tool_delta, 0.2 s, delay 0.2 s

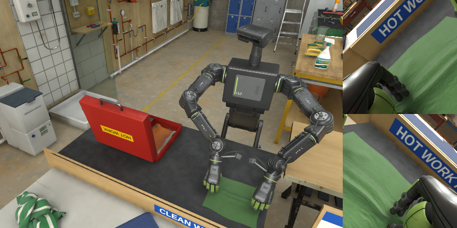R 220 980 789, 3 100 -5, -31 -4 -95, 14, tips 15 17 124, 23 43 123, 6 47 124, -10 40 64, -21 39 58. L 394 980 702, -4 100 -2, 60 4 80, 25, tips 16 -10 124, 24 -51 126, 6 -49 125, -10 -40 66, -21 -39 59. Base. Camera 996, 0 56 83, 100 -1 0

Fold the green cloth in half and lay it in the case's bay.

R498501502500500500486t501523496i498495498m499491497r500500496l501500496 L499499501500500500475t500474496i497510496m499509495r500500497l501500497 B500500500
